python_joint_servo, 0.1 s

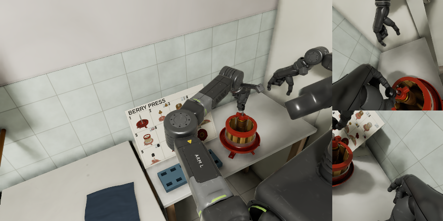R joints 59 89 -52 92 101 -60 -19, 440 -507 223, 0 0 -100, 94 34 0, 48, tips 15 4 124, 15 90 126, 6 44 74, -10 40 66, -21 39 60. L joints 97 -11 -88 64 91 -57 6, 445 -258 250, -1 0 -100, -33 95 0, 8, tips 15 -32 124, 15 -65 125, 6 -45 63, -10 -43 56, -22 -41 51. Torso joints 315. Base. Camera -66 386 883, 69 -37 -62, -54 -83 -10
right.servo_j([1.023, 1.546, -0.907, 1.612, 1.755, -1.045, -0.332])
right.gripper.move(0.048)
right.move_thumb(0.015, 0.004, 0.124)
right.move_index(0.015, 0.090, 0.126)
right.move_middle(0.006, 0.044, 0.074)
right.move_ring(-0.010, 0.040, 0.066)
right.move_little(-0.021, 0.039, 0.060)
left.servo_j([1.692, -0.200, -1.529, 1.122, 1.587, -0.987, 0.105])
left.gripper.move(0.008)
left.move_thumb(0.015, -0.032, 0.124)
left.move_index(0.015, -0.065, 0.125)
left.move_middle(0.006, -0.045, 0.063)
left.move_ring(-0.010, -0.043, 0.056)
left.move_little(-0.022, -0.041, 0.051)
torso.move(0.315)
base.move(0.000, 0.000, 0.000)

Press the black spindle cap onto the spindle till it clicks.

right.servo_j([1.023, 1.545, -0.907, 1.615, 1.753, -1.045, -0.328])
right.move_index(0.016, 0.090, 0.126)
left.servo_j([1.686, -0.226, -1.543, 1.113, 1.557, -0.971, 0.145])
left.gripper.move(0.000)
left.move_thumb(0.016, -0.044, 0.120)
left.move_index(0.016, -0.053, 0.122)
left.move_middle(0.006, -0.045, 0.064)
left.move_ring(-0.011, -0.043, 0.056)
left.move_little(-0.021, -0.041, 0.051)
